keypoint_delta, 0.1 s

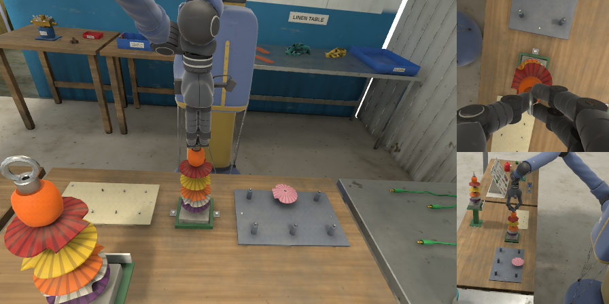R -47 362 530, 0 100 0, 16 0 -99, 0, tips 0 -12 175, 15 8 177, -15 9 179. Base. Camera 655, 5 60 80, 100 -9 0

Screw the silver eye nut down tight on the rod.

R501501501498500499500500499t500501500i500500500m500499500 B500500500
